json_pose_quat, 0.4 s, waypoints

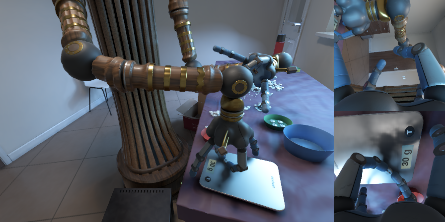R 694 55 22, 0 0 -100, -99 16 0, 18, tips 0 -18 163, 121 0 174, 0 19 164, -121 0 174. L 576 189 261, 7 -100 0, 61 4 79, 35, tips 0 28 179, 146 0 157, 0 -27 179, -146 0 158. Camera 968 -260 446, -81 35 -48, 44 89 -9
{"right": {"position": [0.694, 0.055, 0.022], "rotation": [0.001, -0.648, 0.762, -0.001], "gripper": 0.018, "thumb": [0.000, -0.018, 0.163], "index": [0.121, 0.000, 0.174], "middle": [0.000, 0.019, 0.164], "ring": [-0.121, 0.000, 0.174]}, "left": {"position": [0.576, 0.189, 0.261], "rotation": [0.676, 0.662, 0.252, -0.202], "gripper": 0.035, "thumb": [0.000, 0.028, 0.179], "index": [0.146, 0.000, 0.157], "middle": [0.000, -0.027, 0.179], "ring": [-0.146, 0.000, 0.158]}}

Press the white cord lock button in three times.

{"right": {"gripper": 0.015, "middle": [0.000, 0.019, 0.163], "ring": [-0.120, 0.000, 0.175]}, "left": {"rotation": [0.675, 0.663, 0.252, -0.202], "gripper": 0.036, "index": [0.147, 0.000, 0.157], "ring": [-0.146, 0.000, 0.157]}}
